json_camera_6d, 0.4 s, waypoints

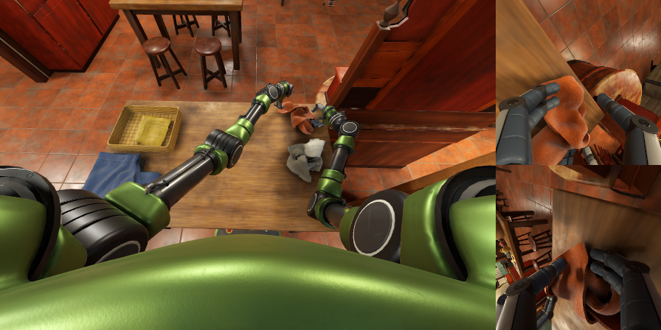R 356 -262 882, -22 -27 94, 25 91 32, 35, tips 0 -27 145, 12 26 146, -12 25 146. L 204 -357 898, 37 -3 93, 57 -79 -24, 55, tips 0 37 145, 12 -36 147, -12 -35 146. Base. Head 0 66. Camera 1537, 0 -41 -91
{"right": {"position": [0.356, -0.262, 0.882], "rotation": [0.943, -0.307, 0.132, 0.251, 0.912, 0.323], "gripper": 0.035, "thumb": [0.000, -0.027, 0.145], "index": [0.012, 0.026, 0.146], "middle": [-0.012, 0.025, 0.146]}, "left": {"position": [0.204, -0.357, 0.898], "rotation": [-0.739, -0.616, 0.274, 0.566, -0.787, -0.244], "gripper": 0.055, "thumb": [0.000, 0.037, 0.145], "index": [0.012, -0.036, 0.147], "middle": [-0.012, -0.035, 0.146]}, "base": [0.000, 0.000, 0.000], "head": [0.000, 1.149]}

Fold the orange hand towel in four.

{"right": {"position": [0.356, -0.267, 0.870], "rotation": [0.943, -0.307, 0.133, 0.255, 0.917, 0.307], "gripper": 0.047, "thumb": [0.000, -0.032, 0.145], "index": [0.012, 0.031, 0.146], "middle": [-0.012, 0.035, 0.147]}, "left": {"position": [0.202, -0.355, 0.901], "rotation": [-0.735, -0.621, 0.273, 0.572, -0.784, -0.241], "gripper": 0.056, "thumb": [0.000, 0.037, 0.146], "index": [0.012, -0.036, 0.147], "middle": [-0.012, -0.036, 0.146]}, "base": [0.000, 0.000, 0.000], "head": [0.002, 1.149]}
